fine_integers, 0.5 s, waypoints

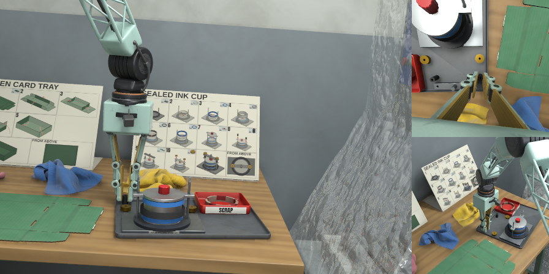R 793 -425 39, 0 0 -100, 1 100 0, 15. Camera -554 -596 451, 98 -2 -18, -1 -100 7
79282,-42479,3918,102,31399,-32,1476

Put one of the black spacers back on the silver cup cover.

77709,-43008,9293,102,31387,-43,956
